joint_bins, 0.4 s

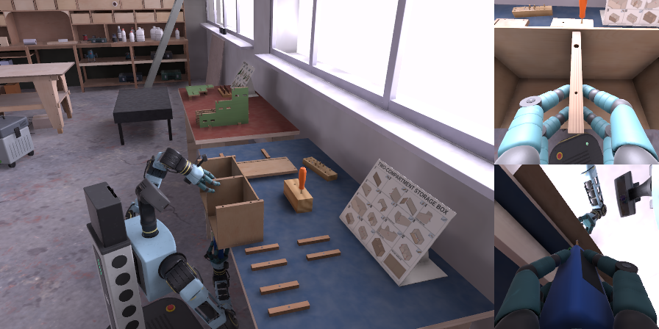R joints 25 29 -69 103 33 94 -48, 328 -80 710, 0 0 100, -96 -29 0, 15, tips 19 -15 128, 19 16 129, -19 18 130, -19 -17 130. L joints 148 6 -67 80 -79 101 -24, 321 -80 1007, 70 -25 -67, -33 -94 0, 7, tips 20 11 129, 19 -12 130, -19 -12 130, -19 11 130. Torso joints 274. Base. Camera -329 -1239 1735, 52 74 -43, 81 -58 -1

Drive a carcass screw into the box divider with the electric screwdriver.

128 128 128 129 128 128 128 0 128 128 128 128 128 128 128 128 128 128 128 128 128 128 128 128 128 128 128 0 128 128 128 128 128 128 128 128 128 128 128 128 128 128 128 128
